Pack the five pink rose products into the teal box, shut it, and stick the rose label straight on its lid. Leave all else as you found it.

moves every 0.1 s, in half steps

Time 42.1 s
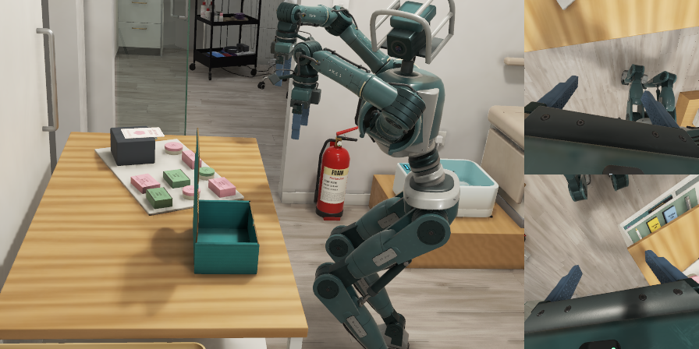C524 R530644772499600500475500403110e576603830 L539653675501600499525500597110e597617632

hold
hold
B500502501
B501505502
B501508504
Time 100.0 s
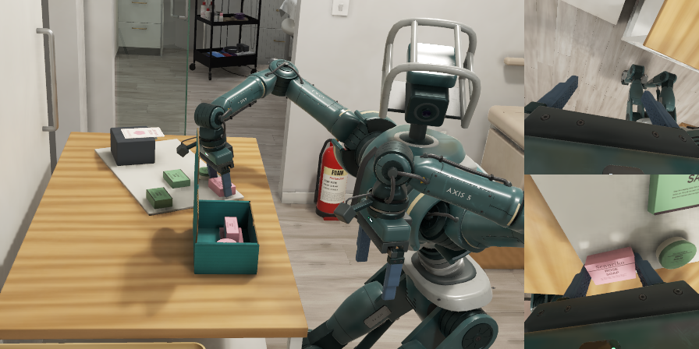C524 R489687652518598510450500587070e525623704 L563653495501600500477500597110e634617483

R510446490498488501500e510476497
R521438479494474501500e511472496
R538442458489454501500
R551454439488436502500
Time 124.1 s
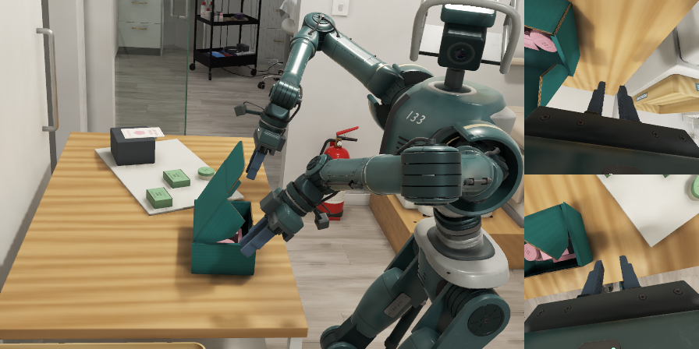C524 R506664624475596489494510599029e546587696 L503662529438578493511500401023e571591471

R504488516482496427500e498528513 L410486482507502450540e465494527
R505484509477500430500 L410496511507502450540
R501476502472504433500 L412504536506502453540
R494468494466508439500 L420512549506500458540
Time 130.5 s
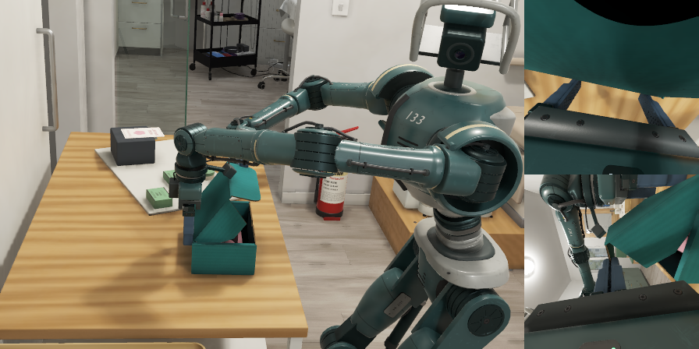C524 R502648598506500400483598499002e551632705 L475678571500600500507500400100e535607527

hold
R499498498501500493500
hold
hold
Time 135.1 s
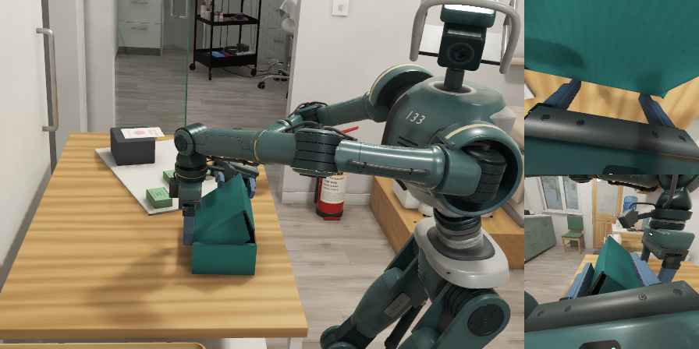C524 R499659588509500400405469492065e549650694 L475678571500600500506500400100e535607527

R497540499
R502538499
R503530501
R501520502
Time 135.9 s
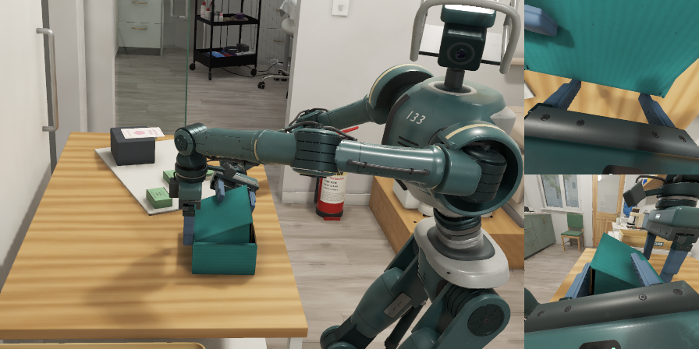C524 R500666588509500400406468492065e550654692 L475678571499600500506500400100e535607527

R505508502503500473513
R508508502505500468500e498488508
R510508501504500466511e498488508
R510510501503500469500
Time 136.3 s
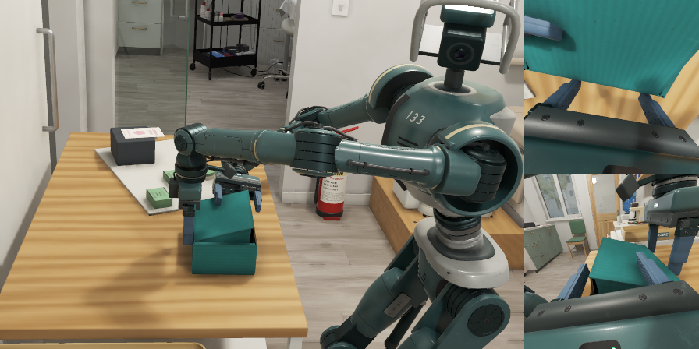C524 R501668588509500400401488491085e550652694 L475678571499600500506500400100e535607527

R510510501501500474500
R507512501502500483500
R505514502
R503512501
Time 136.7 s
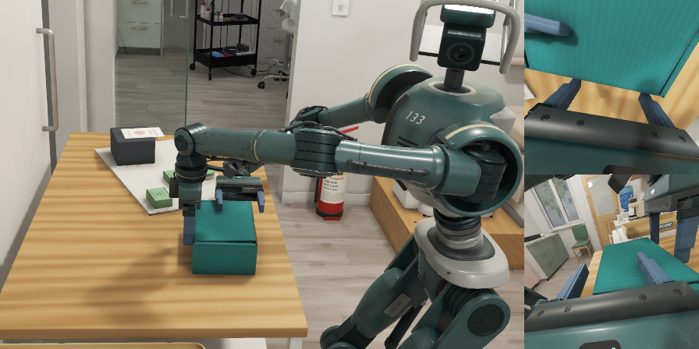C524 R503670589508500400400499492085e551652694 L476678571500600500506500400100e535607527

R503510501
R503508501
hold
hold
R503492501 L486490499
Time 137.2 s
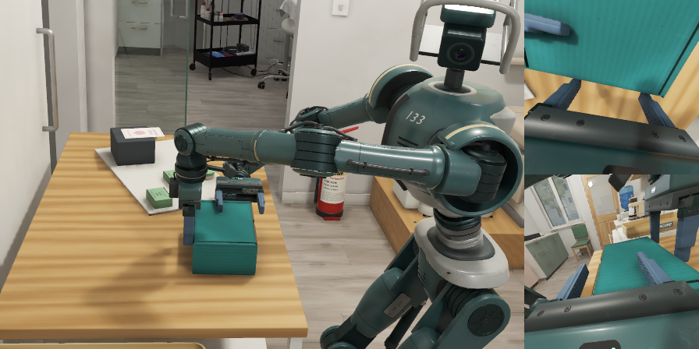C524 R503670589508500400400498492085e551653694 L475678571500600500506500400100e535607527

R500476504501500493500 L473478492
R488460523503500485500 L471470466500498500500
R474454547508502473460 L476466433500496500460
R463460573513506458460 L482466407500498500460
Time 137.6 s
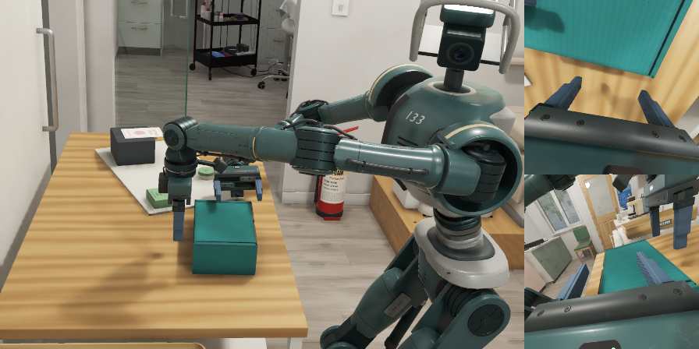C524 R500663594508502400401510492080e551647698 L470673564500600500507500400094e535606526

R453470593517508445460 L488468397500504500460
R450476604518510437460e505438534 L491470395500512500460
R451478605517512433467 L491468395500518500460
R452478607519514432500 L491468395500522500461
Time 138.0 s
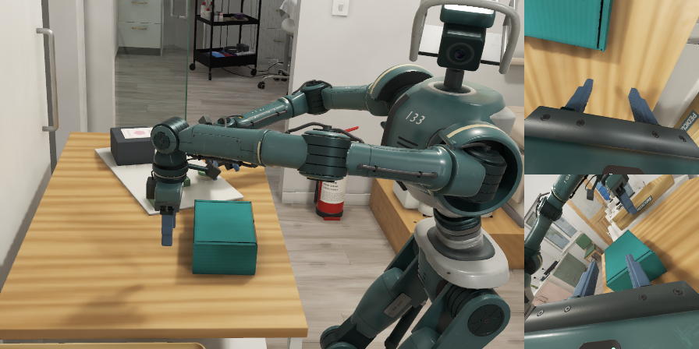C524 R490657615504512401415552503044e552634705 L467666541500600500500500400058e537603514

R455480608517516433500 L490468393500524500500
R459482610517518436500 L491468395498520501500
R460484609515520437500 L492466396498516501500
R462482608515522437500 L496466395500516500500
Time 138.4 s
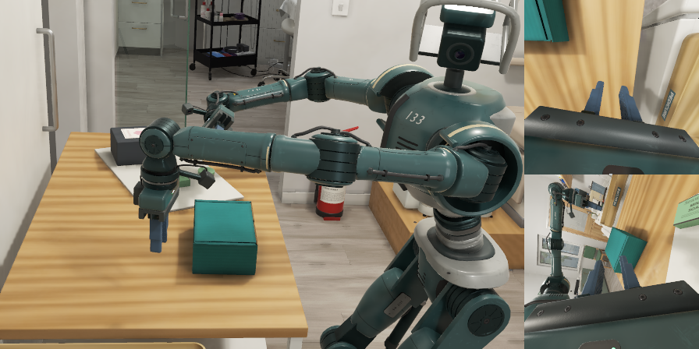C524 R481653639499523403451585520029e554627709 L465658518500600500485500401028e540602507

R465480602513522438500 L500468397500516500500
R470484586513520445500e489474492 L502474409499518503500
R477494566510518456500e486480492 L503482427498520501500
R484506541506514469500e489490492 L503500448500516500500
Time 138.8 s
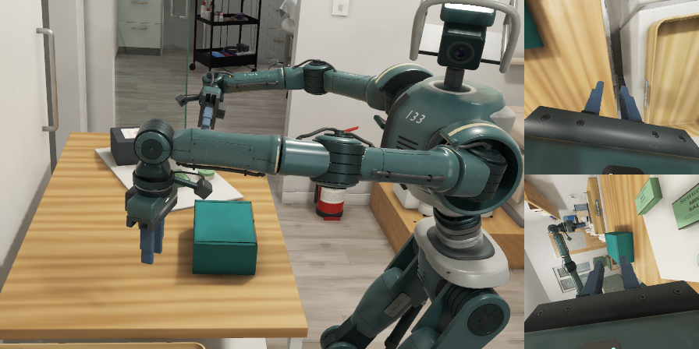C524 R475650658496532405492594532029e551621708 L465652499500600500472500404028e540602505

R490516524504508482500 L502514471500510500500
R496512509502502492500 L501510486
hold
R500502500500500500500 L498502501
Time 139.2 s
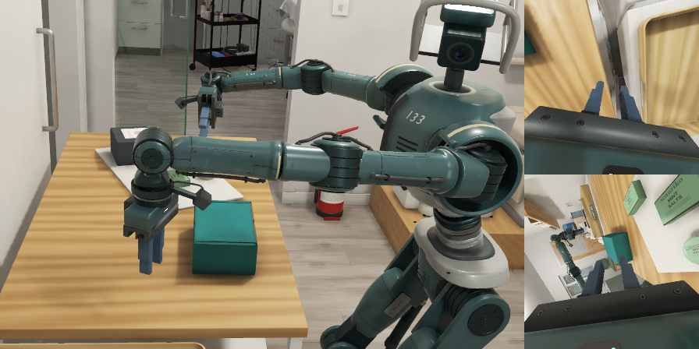C524 R474652661496534406502594534029e550621706 L466654495500600500467500405028e540604505

R500500500
hold
hold
B500499501
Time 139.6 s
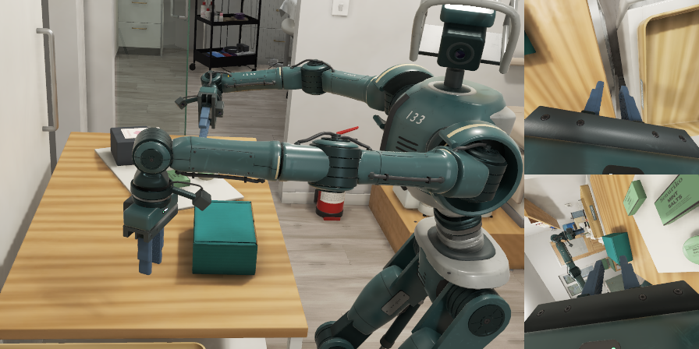C524 R474652661495534406502594534029e550621707 L465654495500600500468500405028e540604505

B500496502
B499493503
B499490504
B499487506
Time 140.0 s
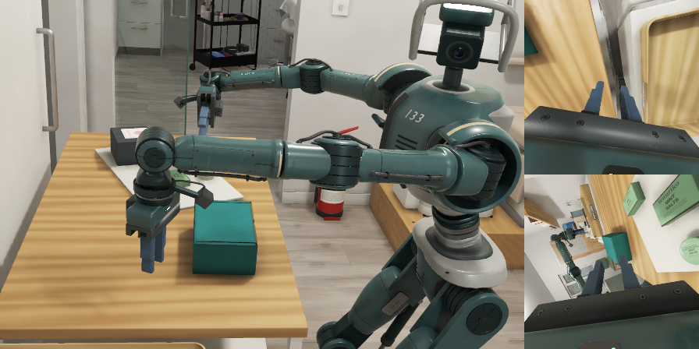C524 R473652663496534406501594534029e549621709 L466654497500600500469500405028e541604507

B499485507
B499483508
B498480509
B498477510
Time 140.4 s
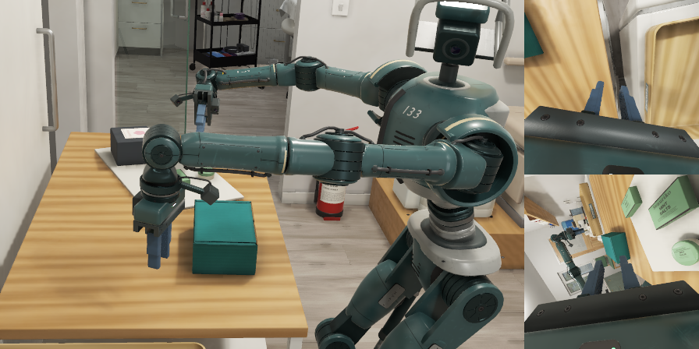C524 R471652667499534406500594534029e546621714 L469654501500600500471500404028e542604513

B498475512
B498473513
B498471513
B498469514
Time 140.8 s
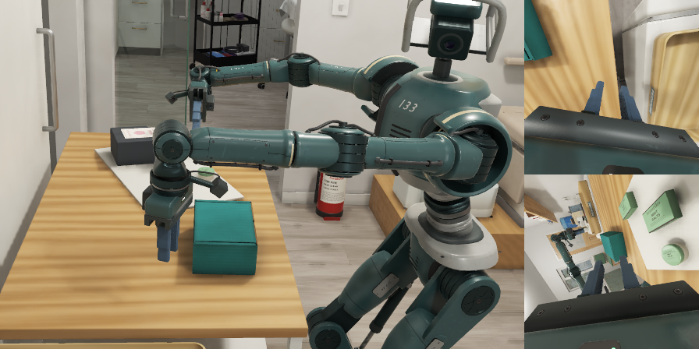C524 R468652674502534406499594534029e541621723 L472654507500600500475500403028e545604522

B497468515
B497466516
B497464516
B498463517
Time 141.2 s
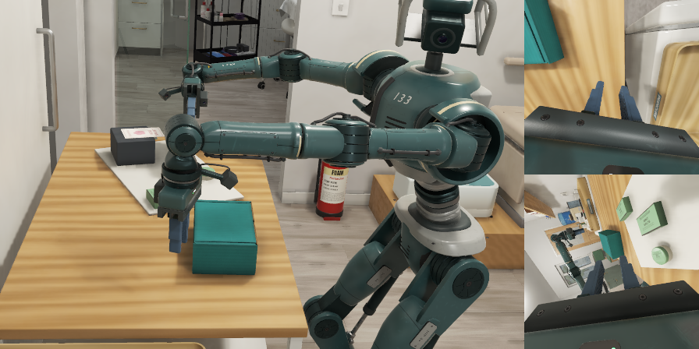C524 R463652682507534406497594534029e535621734 L476654515500600500479500402028e548604533

B498462518
B497462518
B497461518
B497460518
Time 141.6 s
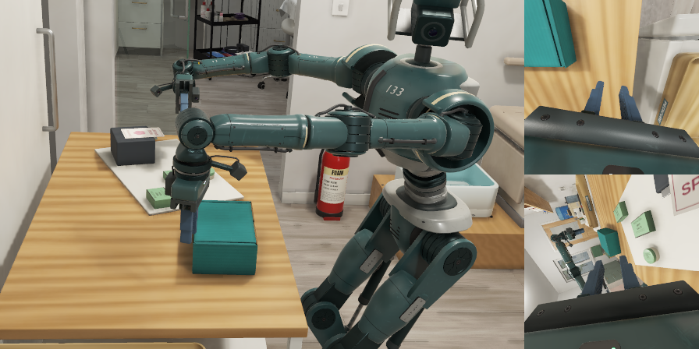C524 R458652690512534407495594534029e526621746 L479654524500600500485500401028e550604546

B497460519
B497460519
L502500499 B497460518
B497460518
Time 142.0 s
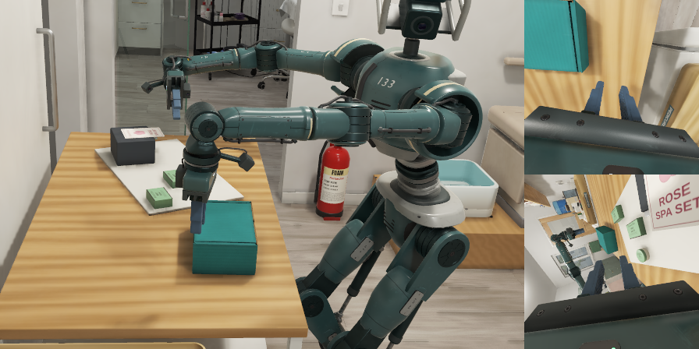C524 R452652698517534408494594533029e517621758 L483654534500600500490500400028e553604560

B497461518
L500500500 B498462518
B498463517
B497464517
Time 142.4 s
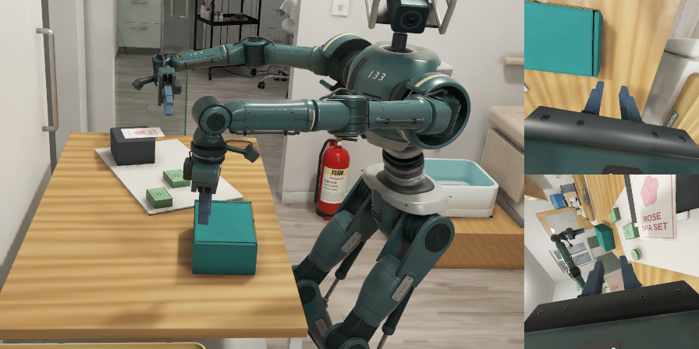C524 R446652706522534409492594533029e507621769 L485654543500600500496500400028e554604573

B497465516
B497467515
B498468515
B498470514
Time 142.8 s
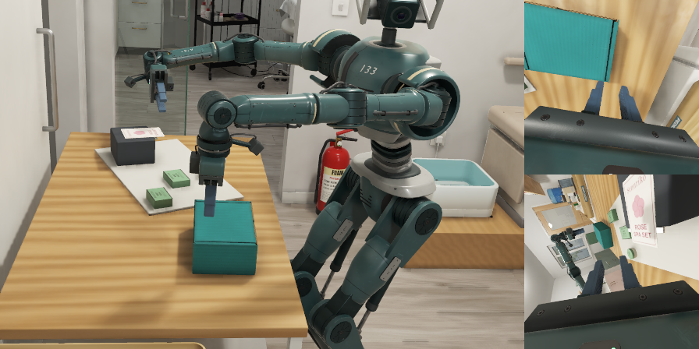C524 R440652712526534410490594533029e499621779 L487654552500600500500500400028e554604584

B498472513
B498474512
B498476511
B498479510
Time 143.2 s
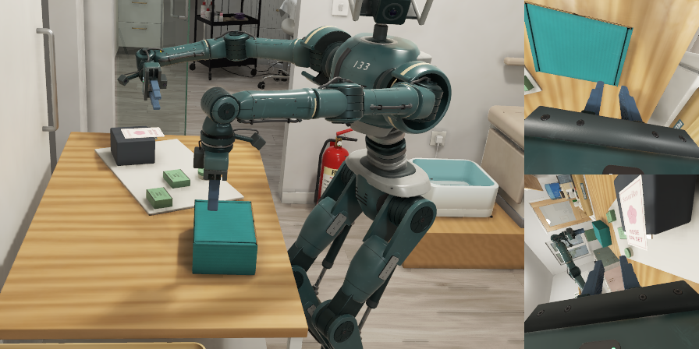C524 R435652717530534411489594532029e491621786 L488654558500600500504500400028e554604594

B498482508
B499484507
B499486506
B499489506
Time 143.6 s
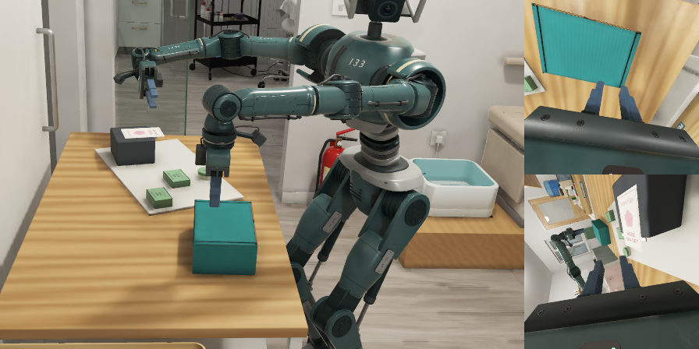C524 R433652719531534411489594532029e487621790 L489654562500600500506500400028e554604599

B499492504
B500495502
hold
hold
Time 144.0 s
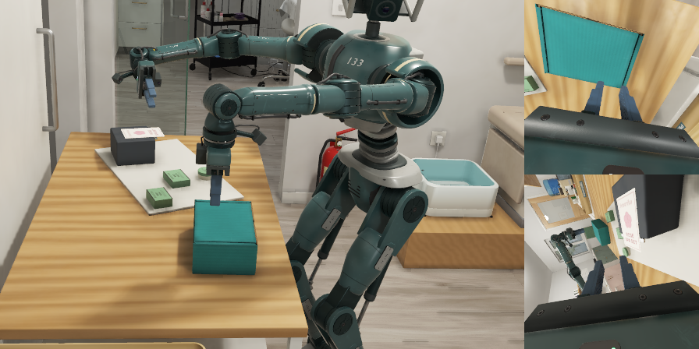C524 R432652720532534412488594532029e485621791 L489654563500600500507500400028e554604601

hold
hold
hold
R501516502494500497500
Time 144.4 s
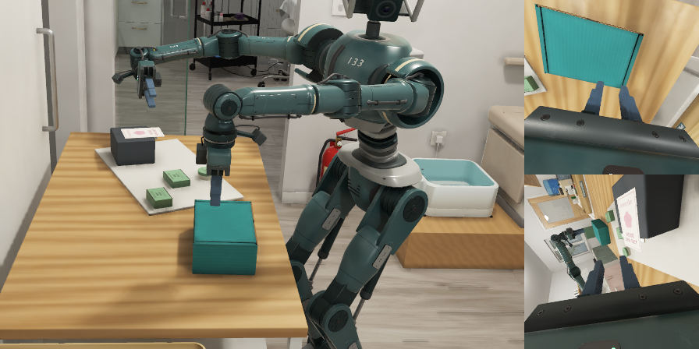C524 R432652720532533411488594531029e485621791 L489654563500600500507500400028e554604601

R502534503486500496500
R503556505479498491500
R505568504474498490500
R507566496474498490500
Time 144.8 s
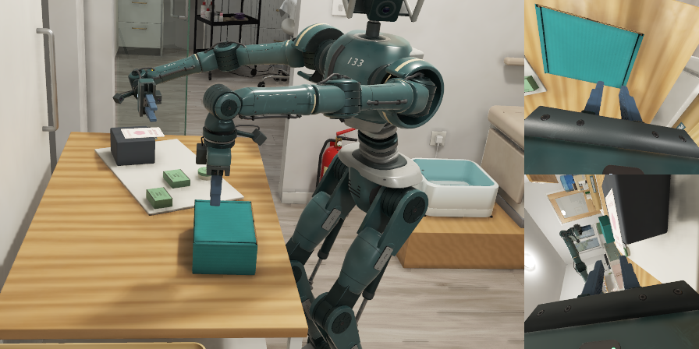C524 R433665721535517408494599515029e484631786 L489654563500600500507500400028e554604601

R509552488480500493500
R513530474489500497500
R516510463
R515502462
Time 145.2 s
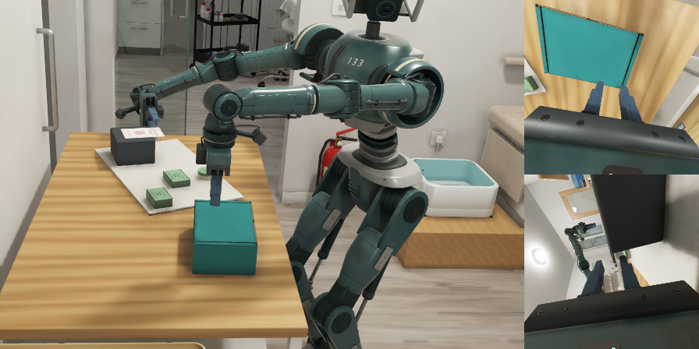C524 R435670716535509407497600508029e484638781 L489654563500600500507500400028e554604601

R512502468
R505502481
R502500495
hold
R500500500499500498472
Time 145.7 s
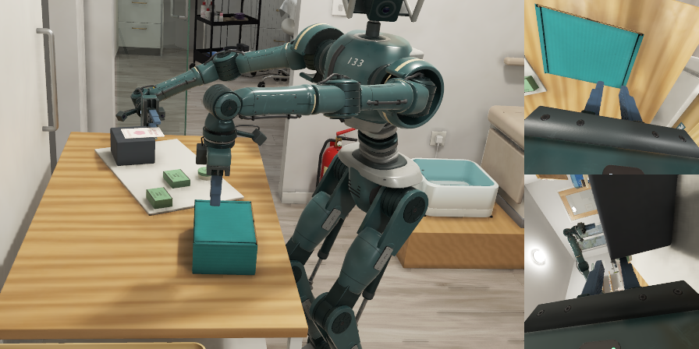C524 R437670711535509407497600508029e485638782 L489654563500600500507500400028e554604601

hold
R500500500500500500500
hold
hold
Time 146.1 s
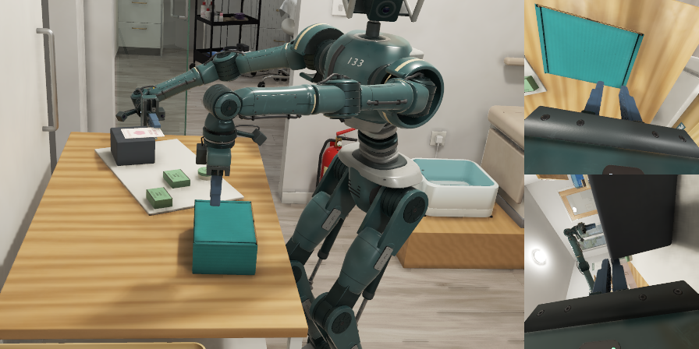C524 R437670711535509407497600508001e485638782 L489654563500600500507500400028e554604601

hold
hold
hold
hold
hold
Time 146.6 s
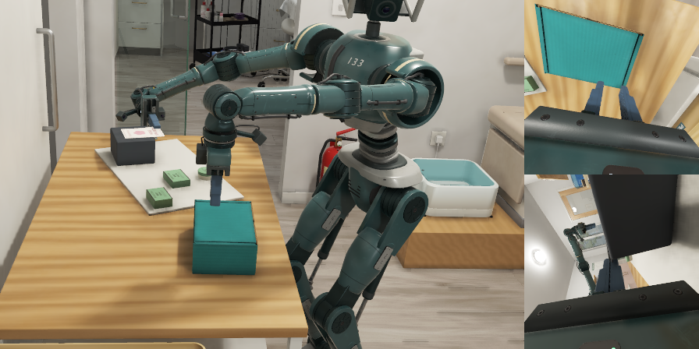C524 R437670711535509407497600508000e485638782 L489654563500600500507500400028e554604601

R500484500
R500464500
R500436500
R502416499
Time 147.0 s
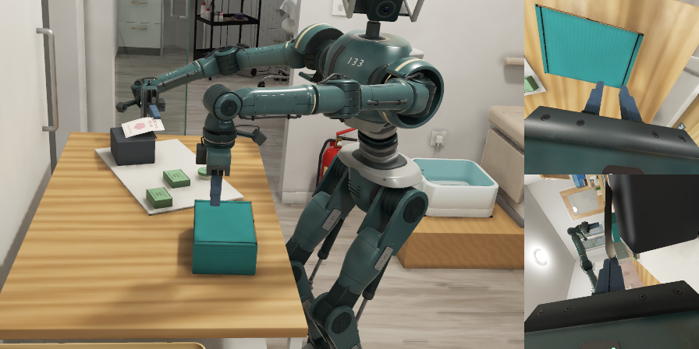C524 R437660711535509407497600508000e485634786 L489654563500600500507500400028e554604601

R507402496501502497500e507452542
R515398494500504496500e516450549
R529398491500508496500e522456556
R541402484501510493500e532458560
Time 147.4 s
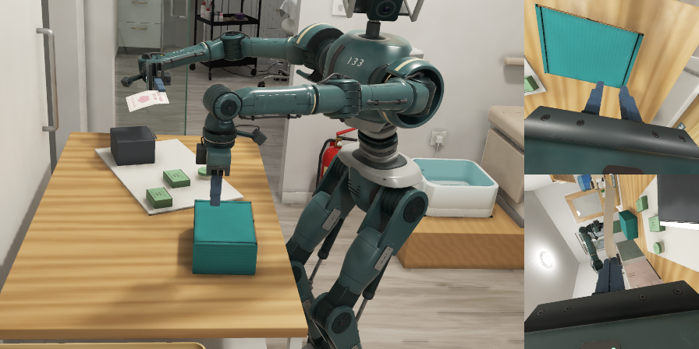C524 R441639709531508405500600508000e488624796 L489654563500600500507500400028e554604601

R553408475499512489500
R560416468498512488500
R568426462499512489500
R573436454499512489500
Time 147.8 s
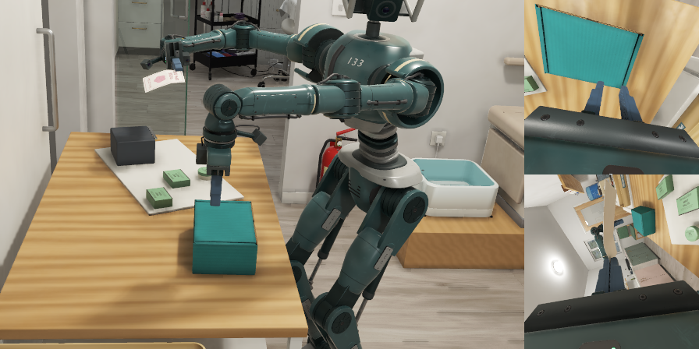C524 R455621702523505403510599507000e496618807 L489654563500600500507500400028e554604601

R574444445500510491500
R573452438498508492500
R572464428499504494500
R569474422500502496500
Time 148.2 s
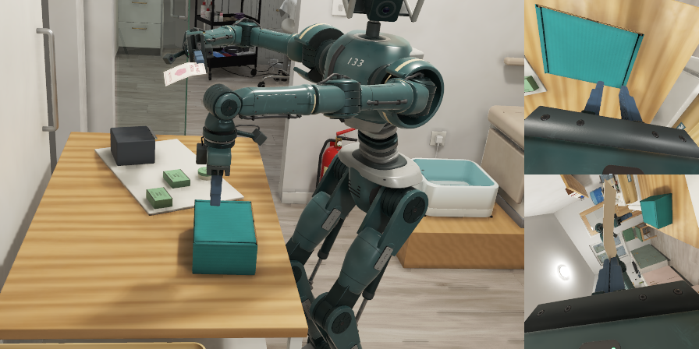C524 R471612687518503402516599506000e497616808 L489654563500600500507500400028e554604601

R564484414
R559492409
R553502406499500503500
R547508405499498503500
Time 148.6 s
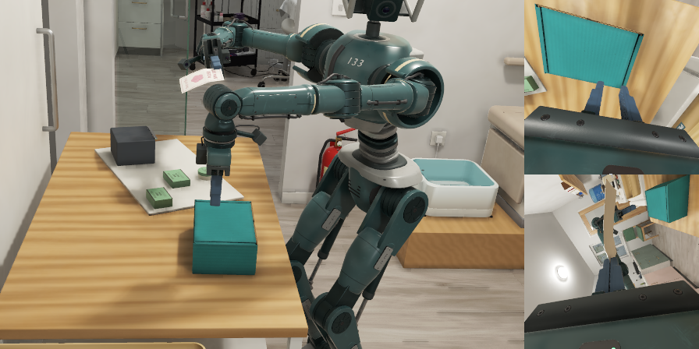C524 R483611668518503402515599506000e488615797 L489654563500600500507500400028e554604601

R541516401
R536522400501498502500
R531528400
R524532399501500502500
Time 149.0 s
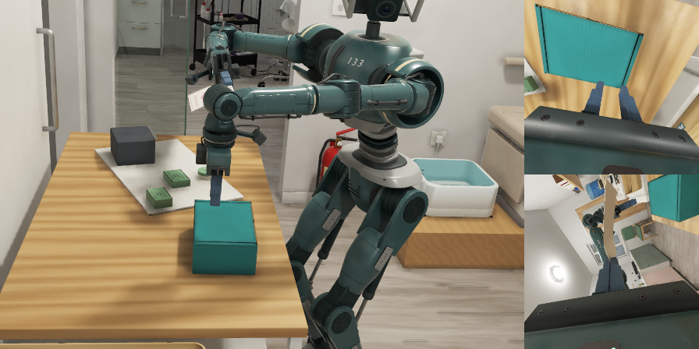C524 R490616646520503402514599506000e479614778 L489654563500600500507500400028e554604601

R519536400
R515540400
R511544402499502498500
R509546401498504497500
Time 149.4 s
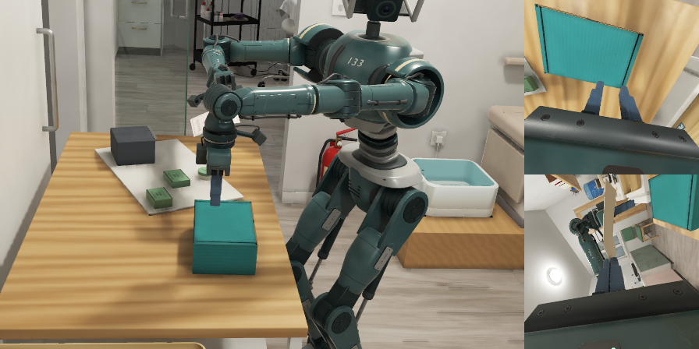C524 R494624624519503402514599506000e476620755 L489654563500600500507500400028e554604601

R507550402500506496500
R505552403499508494500
R503558407499508494500
R503564411501508493500
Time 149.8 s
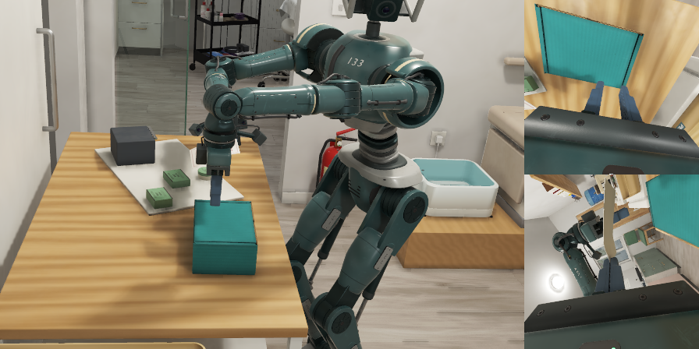C524 R496635603515501401519598504000e481631735 L489654563500600500507500400028e554604601

R508574420501508493500
R511580430499508494500
R515586448499508494500
R518588467500506496500
